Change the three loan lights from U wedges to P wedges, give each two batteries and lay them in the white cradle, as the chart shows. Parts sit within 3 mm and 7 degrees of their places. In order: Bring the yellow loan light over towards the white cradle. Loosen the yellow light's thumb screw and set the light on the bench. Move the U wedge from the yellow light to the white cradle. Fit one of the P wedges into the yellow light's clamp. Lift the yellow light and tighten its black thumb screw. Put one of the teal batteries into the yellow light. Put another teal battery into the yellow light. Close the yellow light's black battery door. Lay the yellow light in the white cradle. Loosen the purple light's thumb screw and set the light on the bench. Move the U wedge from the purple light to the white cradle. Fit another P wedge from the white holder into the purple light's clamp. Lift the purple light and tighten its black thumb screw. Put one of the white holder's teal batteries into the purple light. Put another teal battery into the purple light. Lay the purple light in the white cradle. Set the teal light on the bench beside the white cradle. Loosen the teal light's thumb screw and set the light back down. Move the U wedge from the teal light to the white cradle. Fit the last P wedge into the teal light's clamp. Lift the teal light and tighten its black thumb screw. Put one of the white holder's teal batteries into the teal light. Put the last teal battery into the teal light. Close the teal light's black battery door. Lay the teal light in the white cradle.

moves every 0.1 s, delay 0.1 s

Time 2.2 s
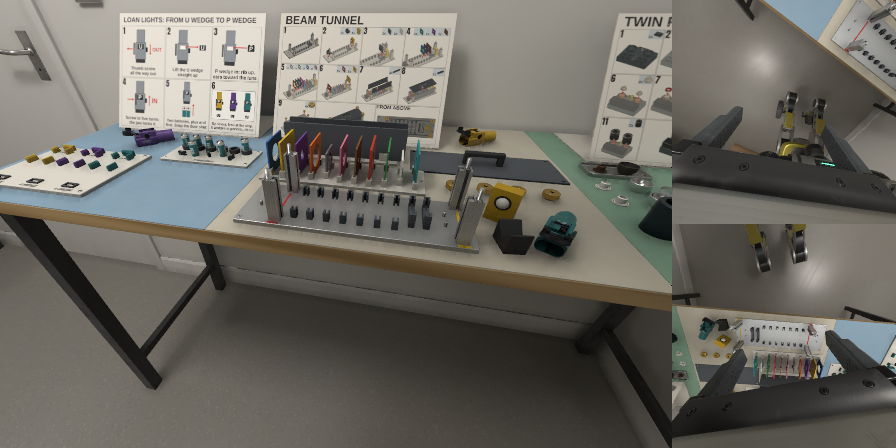C536 R500492320500600500401500489110e547471277 L435493296500600500599500511110e405472240

hold
R500498500 L500498500
R500493500e500493500 L500493500e500493500
R500486500e501484500 L500486500e500485500
R500479500e500479500 L500479500e500479500
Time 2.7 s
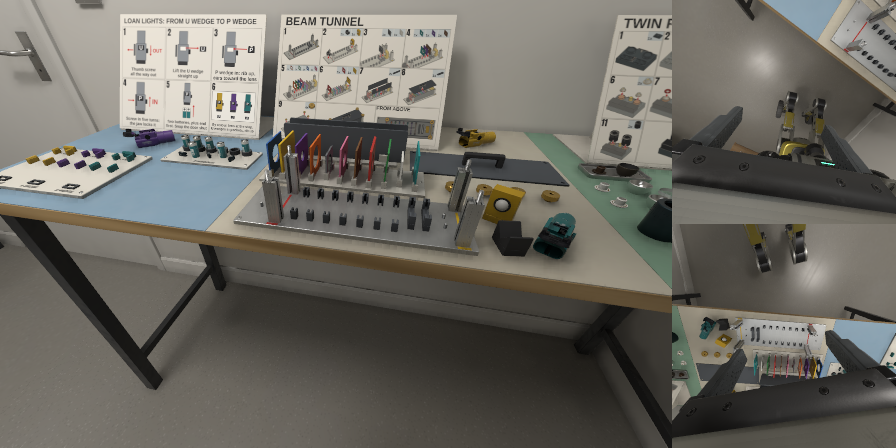C536 R500492320500600500401500489110e547472277 L435493296500600500599500511110e405473240

R500474500e495478498 L500474500e502477501
R500474500e494478497 L500474500e502477501
R500477500e498478498 L500478500e501479500
R500480500e501479500 L500480500e500479500
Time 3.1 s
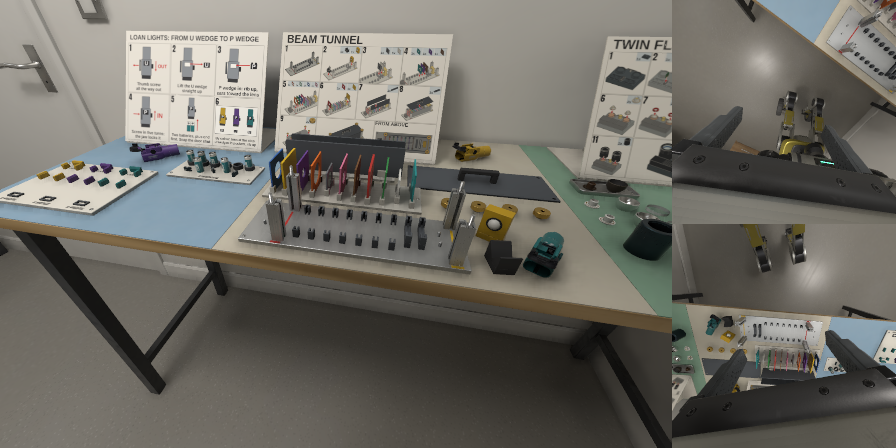C536 R500490320500600500401500489110e545472277 L435491296500600500599500511110e406473240

R500479500e499478499 L500479500e500479500
R500479500e499479499 L500479500e500479500
R500480500e501480501 L500480500e500480500
R500481500e501480501 L500480500e500480500
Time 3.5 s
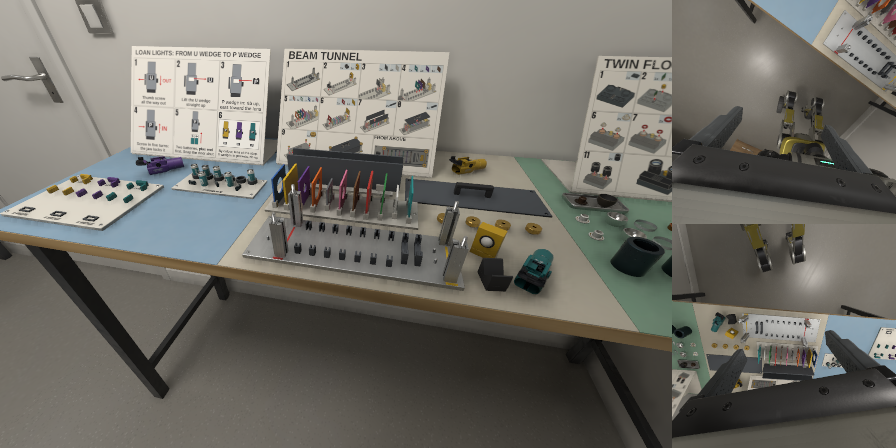C536 R500490320500600500401500489110e545472276 L435491296500600500599500511110e406473240

R500480500e500479500 L500480500e500480500
R500480500e500479500 L500480500e499480500
R500482500e504481504 L500483500e498480500
R500488500e507482504 L500488500e497483499
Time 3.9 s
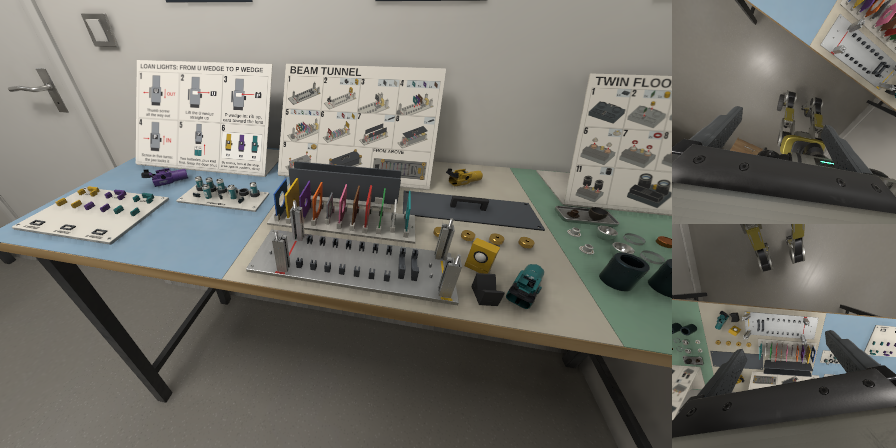C536 R500491320500600500401500489110e546471277 L435492296500600500599500511110e405472240

R500495501e505490501
R500498500
hold
hold
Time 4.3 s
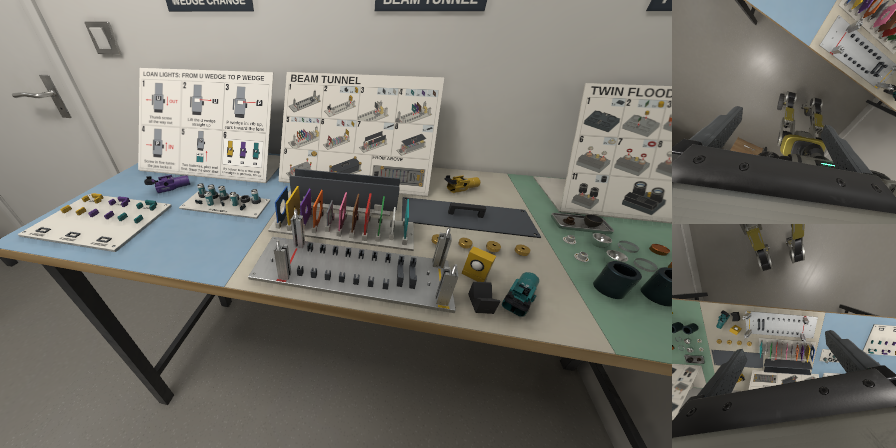C536 R500492320500600500401500489110e547471277 L435493296500600500599500511110e405472240

hold
L500499500 B500500499
B501500494
R500500500 B503500487
B505500480
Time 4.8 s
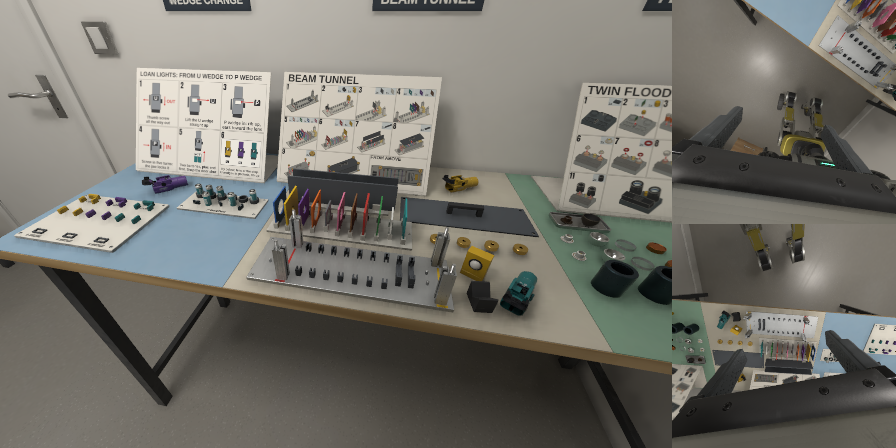C536 R500492320500600500401500489110e547471277 L435493296500600500599500511110e405472239

B506500474
L501500501 B507500468
R501500500 B509500461
B510499455
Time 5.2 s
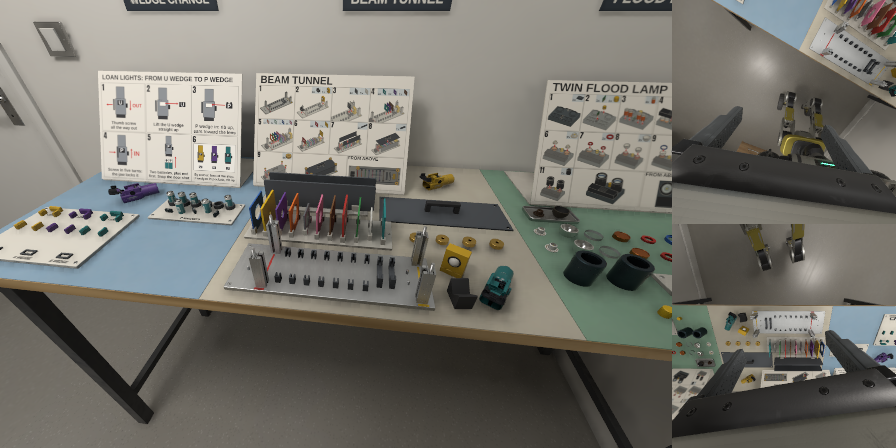C536 R500492320500600500401500489110e547471277 L435493296500600500599500511110e405472240

B512499449
B513499444
B514500439
B514499435
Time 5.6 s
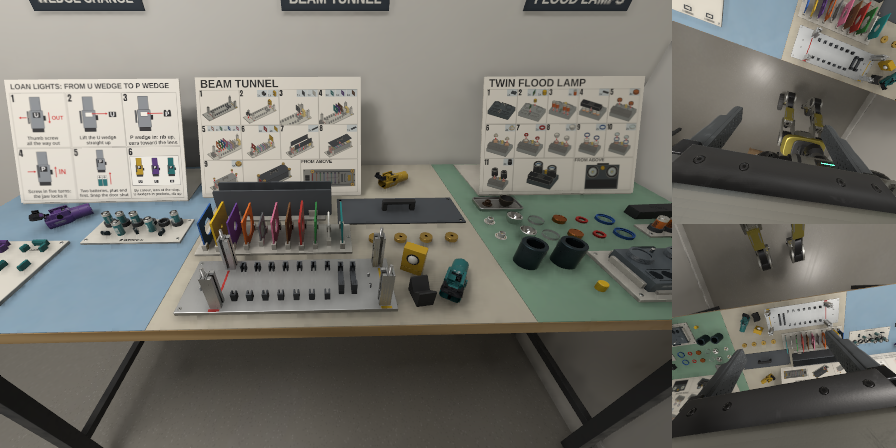C536 R500492320500600500401500489110e547471277 L435493296500600500599500511110e405472240

B515499430
R501500500 B517499426
L501500501 B518499423
B518499421
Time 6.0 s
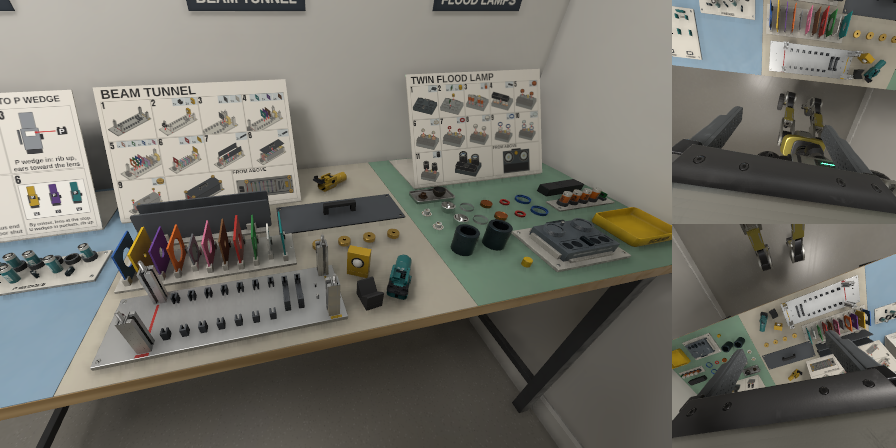C536 R500492320500600500401500489110e546471278 L435493296500600500599500511110e404472236

B518498418
R501499499 B519498416
B519498415
B519499414
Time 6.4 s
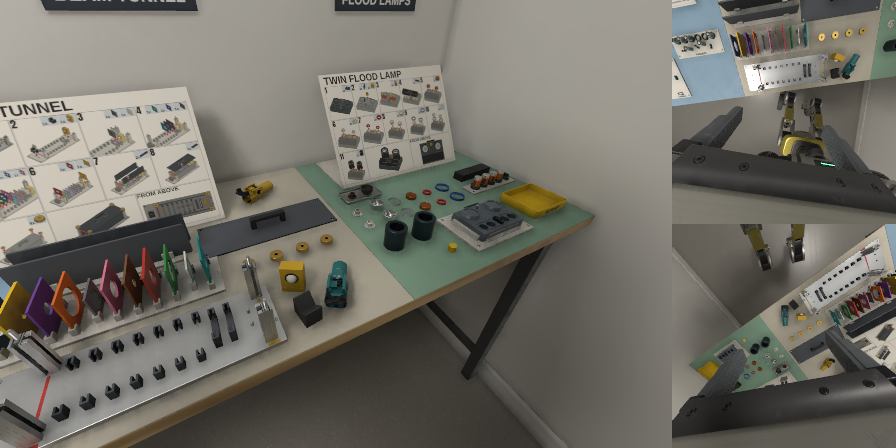C536 R500492320500600500401500489110e547471277 L436493296500600500599500511110e405472240

B520499413
B520499414
B519498415
B519498416
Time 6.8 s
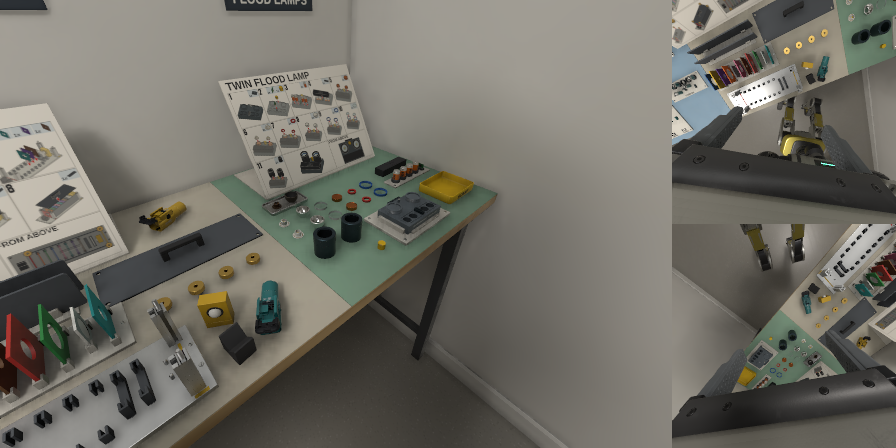C536 R500492320500600500401500489110e548471277 L436493296500600500599500511110e405472240

B518499418
B518499421
B517499424
B517499427
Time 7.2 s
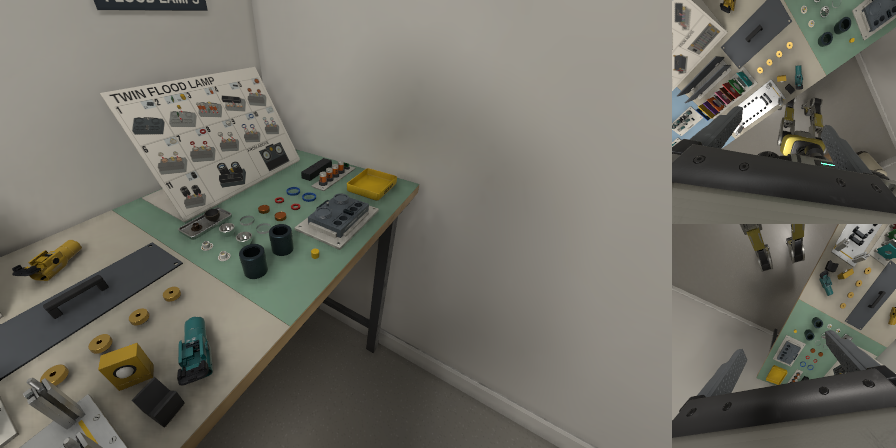C536 R500492320500600500401500489110e548471277 L436493296500600500599500511110e405472240

B516499431
B515499435
B513499440
L500500499 B512499445
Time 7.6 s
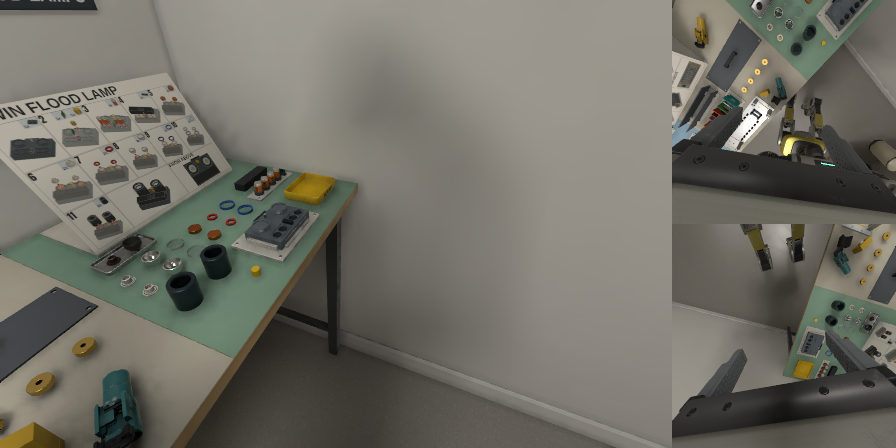C536 R500492320500600500401500489110e546471277 L436493296500600500599500511110e405472237

B511499450
B510500456
R499500500 B509500462
L499500499 B507500468
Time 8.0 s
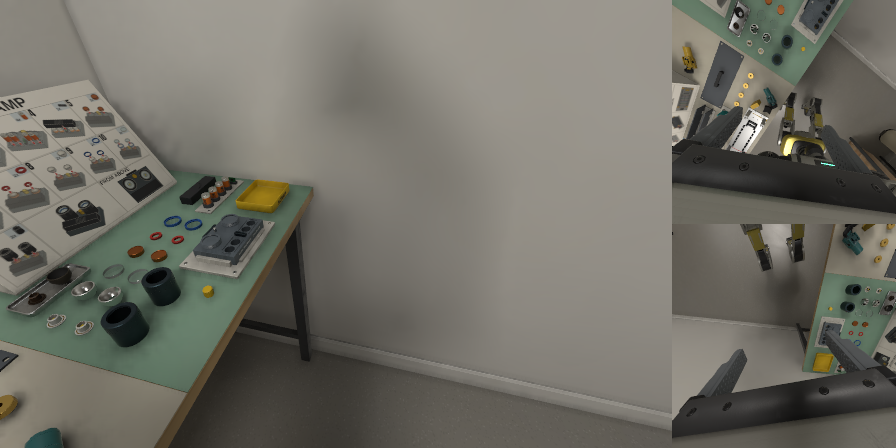C536 R500492320500600500401500489110e547471277 L436493296500600500599500511110e405472238

B505500475
B504500482
B503500488
R499500500 L499500500
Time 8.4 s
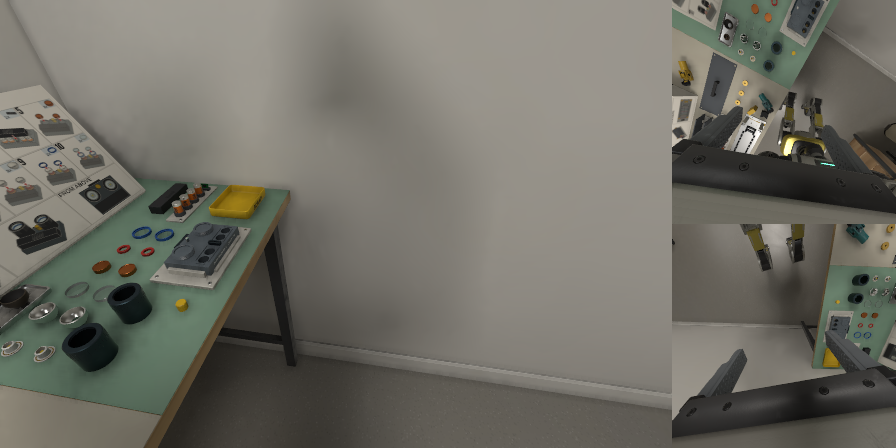C536 R500492320500600500401500489110e547471277 L435493296500600500599500511110e405472239

hold
hold
R500500500
hold
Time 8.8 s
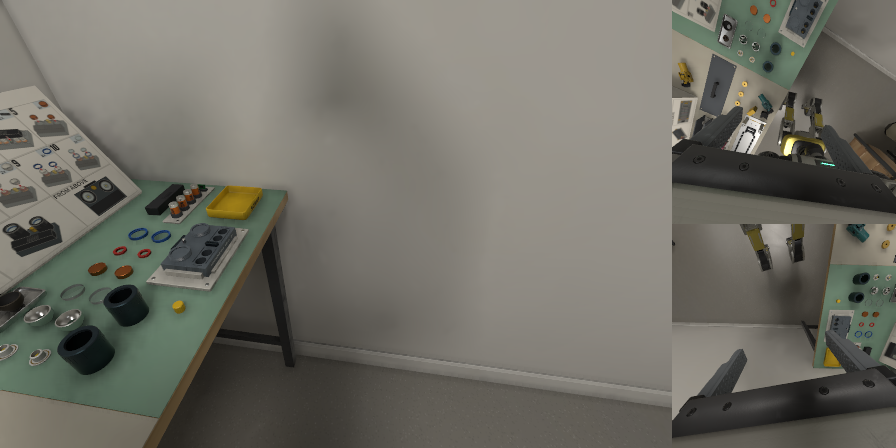C536 R500492320500600500401500489110e547471277 L435493296500600500599500511110e405472240

hold
hold
R499504498498509503500 L489509497500499500500
R498509496495519506460 L477518494
R497514495493529510460 L467526492500498500500
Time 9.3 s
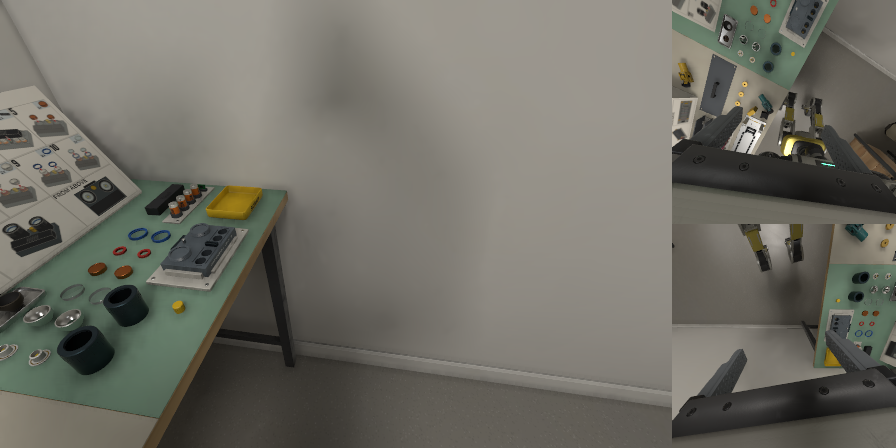C536 R500493319497600498400497498107e550471277 L432496295500600500599500512110e400475238

R496517494491537512468e530497496 L463529491500497500460
R496518493489541513500e533498495 L461532490500497500460
R495518494487541513500e536503499 L460532490500497500460e472526481
R496518494486541513500e538508503 L459532490500497500476e480521477
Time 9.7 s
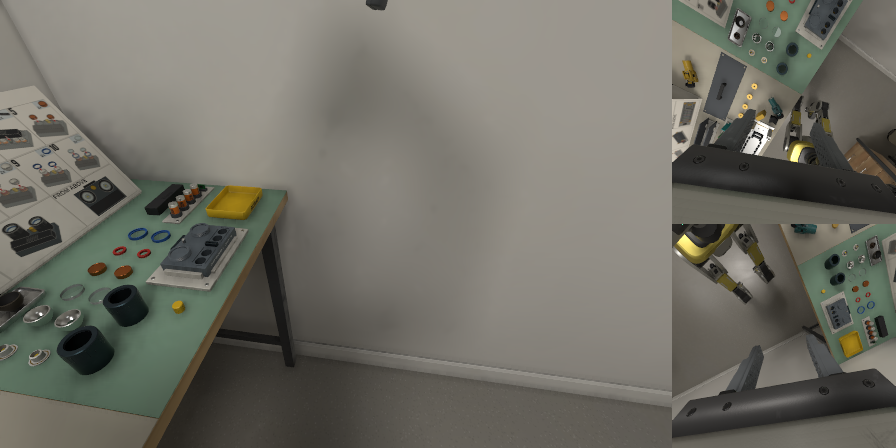C536 R498499317480598492411485544060e560470276 L419507292500600500599500515070e390482233

R497519494484540512500e538511504 L460531490500497500500e486517474
R497518494481539511500e534512502 L460531490500497501500e489515474
R496518494478538511500e532513502 L460532490500497501500e492513476
R496518494476537511500e531514501 L460533490500497500500e495511477
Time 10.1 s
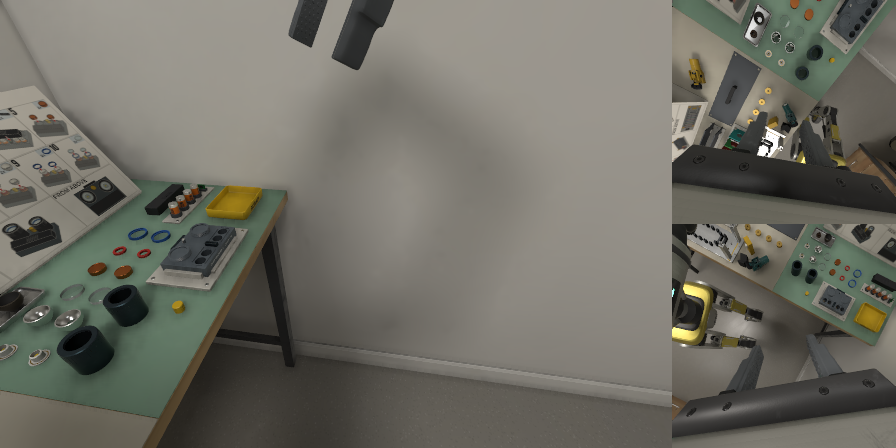C536 R496507315457589489455489588060e575474277 L401521288500600500598500519046e383491222

R496517494474536511500e529513499 L460532490500497500500e495512479
R497517494472534510500e527516501 L459531490500497501500e496512482
R497517494470532510500 L459532490499497501500e494516486
R497517495468530509500 L459532489499497501500e491521488
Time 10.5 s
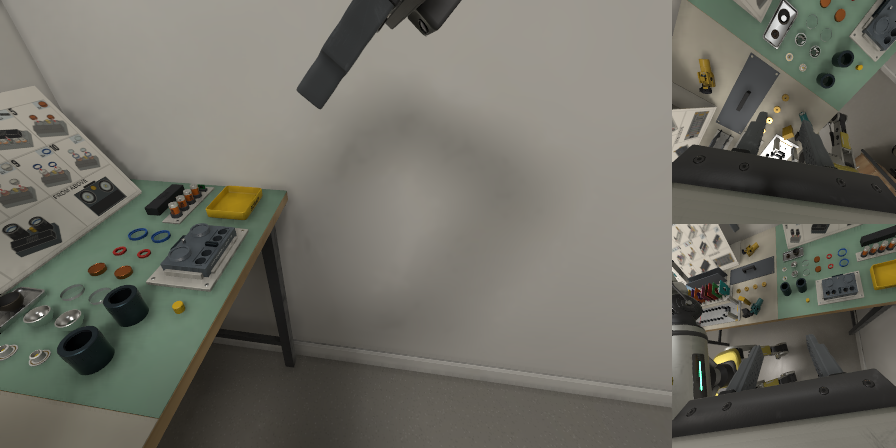C536 R495516312434574485510528595060e590482277 L382536283500600500597499524046e380499212

R497516495466529509500e522518502 L459532489500497501500e491522490
R497516494465527509500e522523505 L459532490500497500500e494518491
R498517494464524509500e519521503 L460532490500497500500
R498516494462522509500e515518503 L459531490500496501500
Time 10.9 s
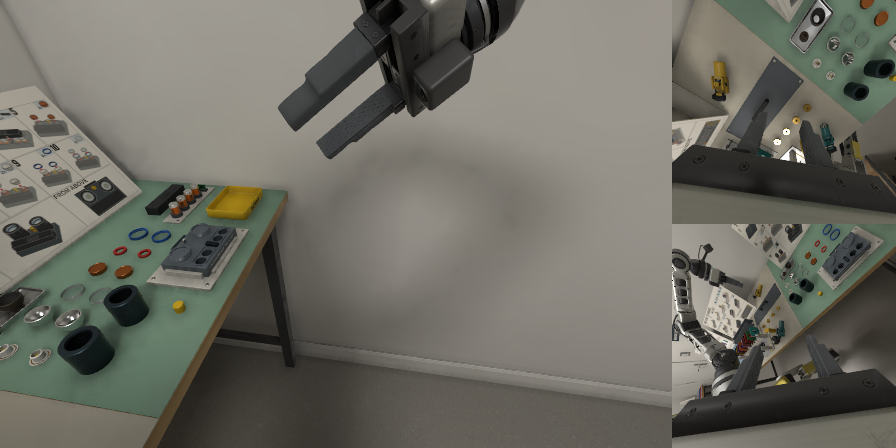C536 R493522309420558483535567565060e597488278 L367549279501600500596499527046e377505209

R498516494461520509500e514520504 L458531489500496501500
R498517495460517508500 L459532490499497501500
R498517495459515508500 L460532490499497501500
R498516495457512508500 L459532490500497501500
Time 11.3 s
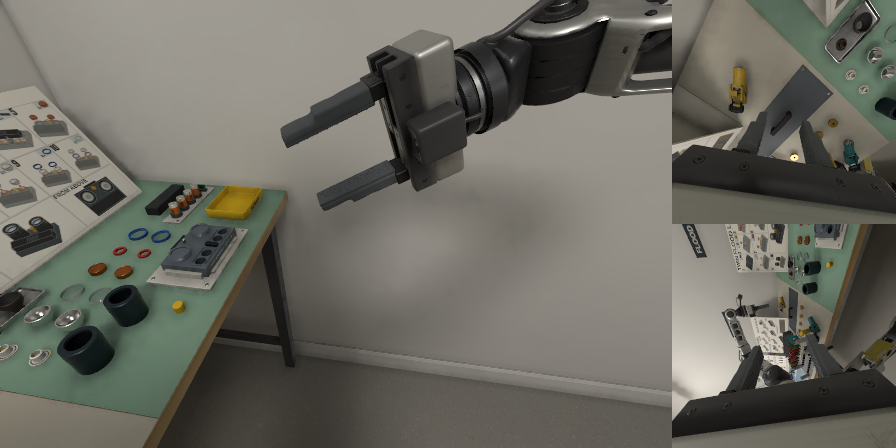C536 R492530307408533482534594497060e605500281 L347564274501600500595500532046e375511208

R499515494457510508500 L459532490501497500500
R499515495459509508500e507528508 L459532490500497501500
R499514496462508508500e507527506 L461531490500497501500
R500511497469506507500e506523504 L468525492500497501500
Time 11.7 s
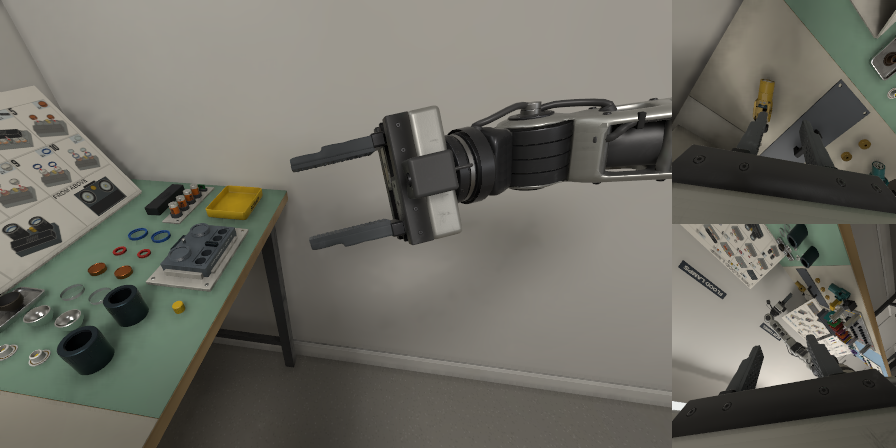C536 R492537305402510483519576438060e608512284 L330578270500600500593500536046e372519213

R500508498478504505500 L476518494
R500504499489502502500 L487509497
hold
hold
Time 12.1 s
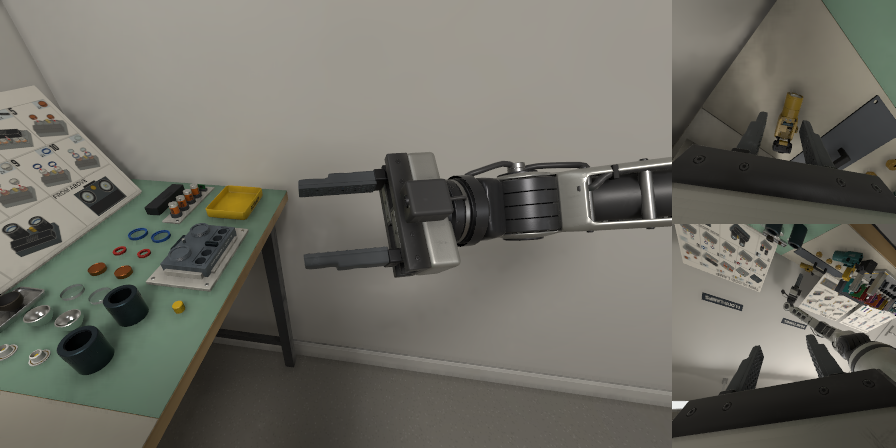C536 R492539304401500487511557418060e609516285 L322584268500600500592500538046e371523215

hold
L500500500
hold
hold
L503507506
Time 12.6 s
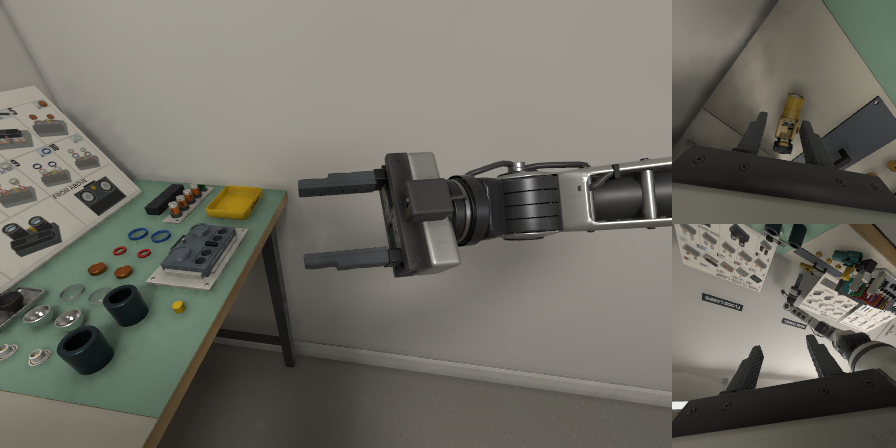C536 R492539304401500487511557419060e609516285 L322584268500600500592500538046e371523215

L505514512
L504522512500501499500
L502526508
L501524503
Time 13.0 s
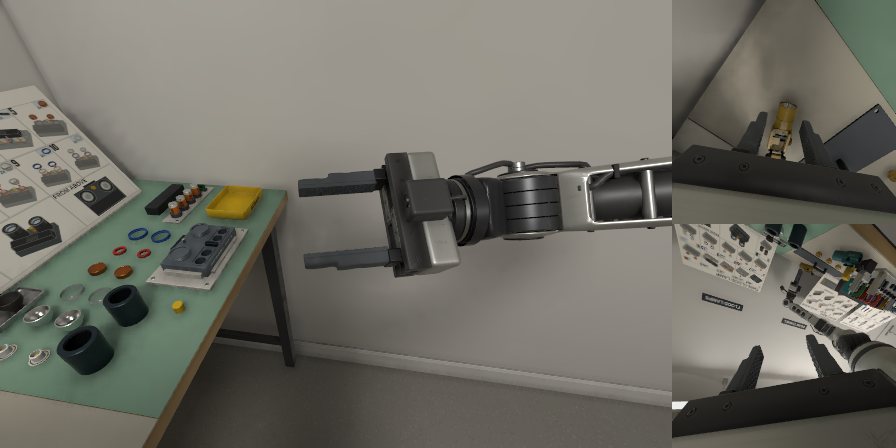C536 R492539304401500487511557419060e609516285 L323593272501600500593499537046e370528218

L501517501
L500508500
hold
L500500500
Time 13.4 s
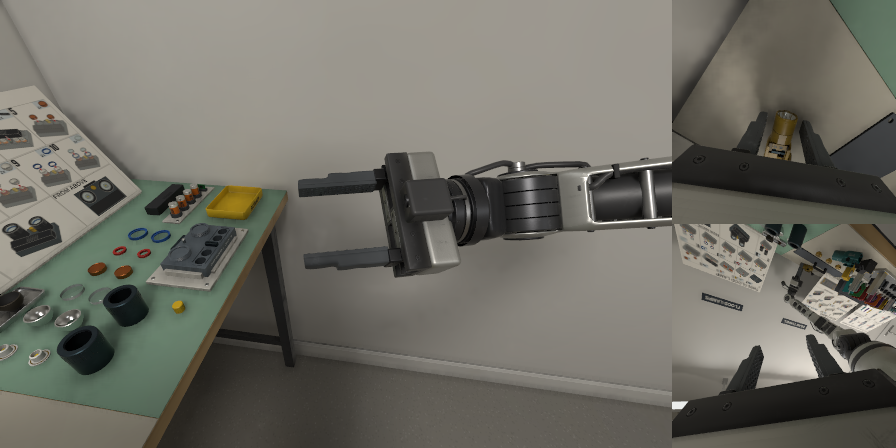C536 R492539304401500487511557419060e609516285 L323597272500600500593499537046e370529219

L501500500500500500460
L500500500500500500460
L500500500500500500460
hold
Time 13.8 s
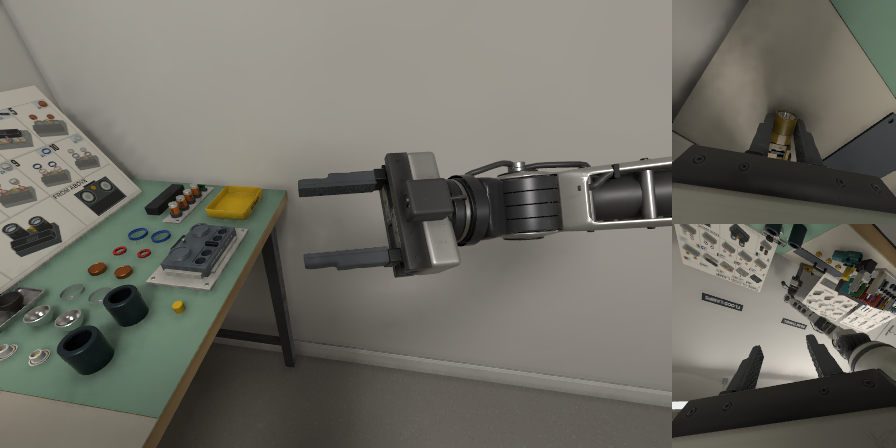C536 R492539304401500487511557419060e609516285 L323597272500600500593499537028e370529219

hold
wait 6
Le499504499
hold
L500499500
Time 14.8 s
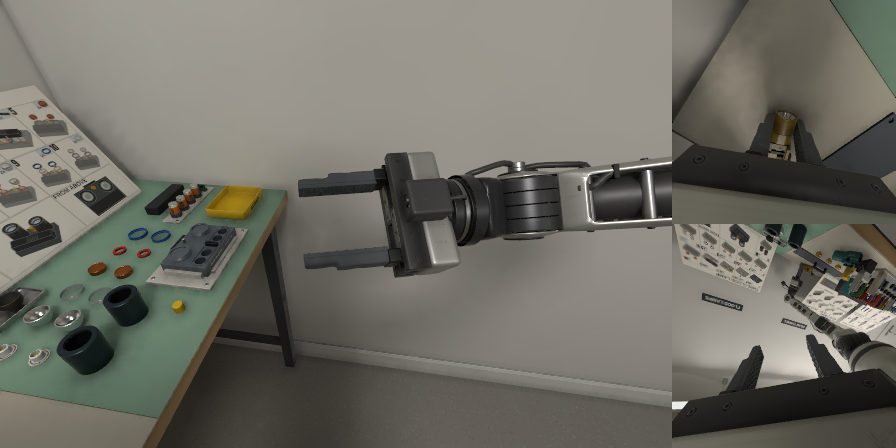C536 R492539304401500487511557419060e609516285 L323597272501600500593499537028e370529219

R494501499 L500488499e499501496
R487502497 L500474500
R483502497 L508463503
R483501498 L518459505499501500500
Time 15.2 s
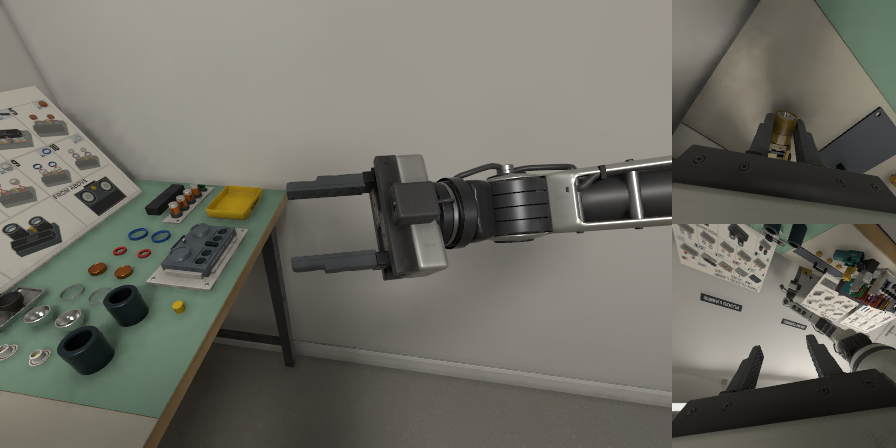C536 R488540303401500486511557419060e608517287 L324590272500600500593500537028e370530217

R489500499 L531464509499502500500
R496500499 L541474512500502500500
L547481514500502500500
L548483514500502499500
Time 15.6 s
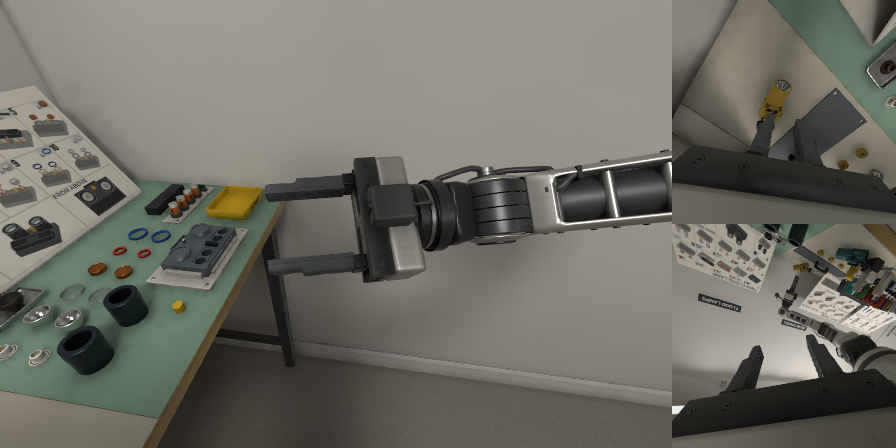C536 R484540303401500487511557419060e605518290 L340576277499600500594501535000e371525212

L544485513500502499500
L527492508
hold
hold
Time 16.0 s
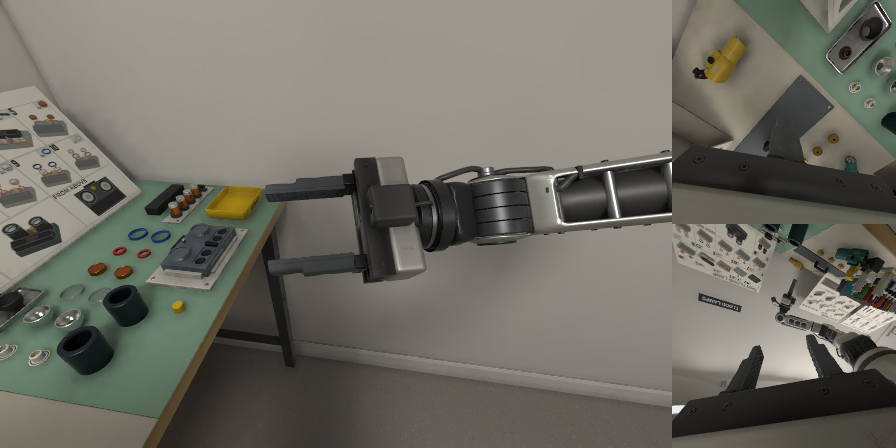C536 R484540303401500487511557419060e605518290 L352571281499600500594501533000e371524211

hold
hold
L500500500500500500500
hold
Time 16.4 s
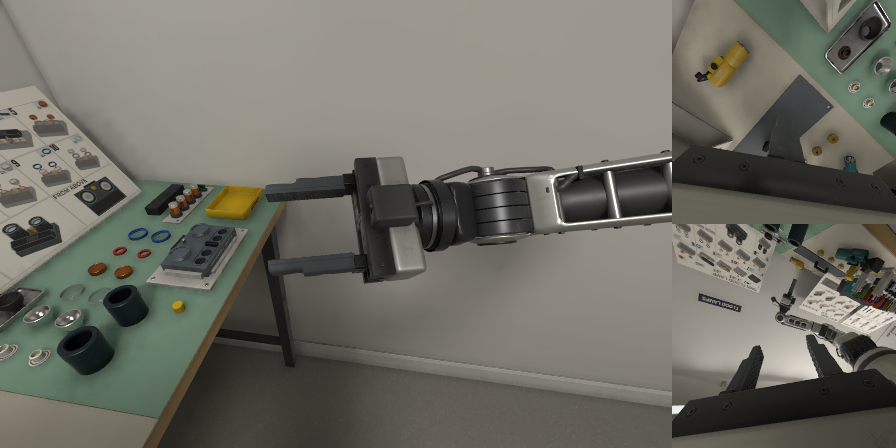C536 R484540303401500487511557419060e605518290 L352572281500600500594500533000e371524211

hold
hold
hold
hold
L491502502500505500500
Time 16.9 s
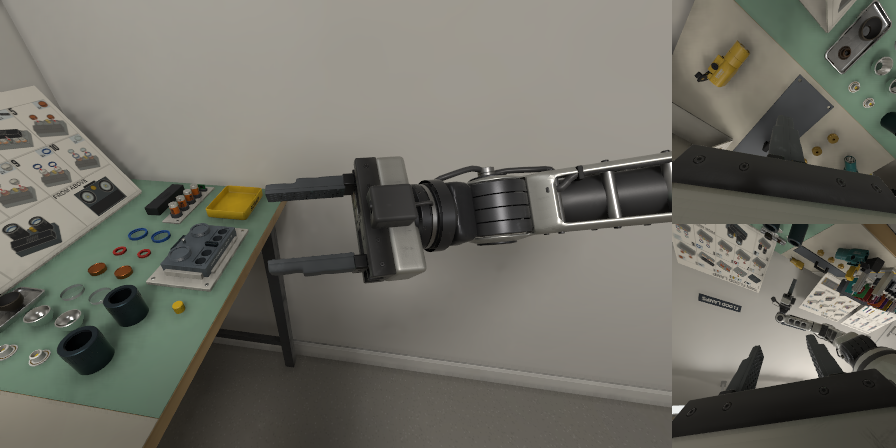C536 R484540303401500487511557419060e605518290 L352572281500600500594500533000e371524211

L480503504500512500540
L465506507500520500540
L453508509500527500529
L447510510500530501500
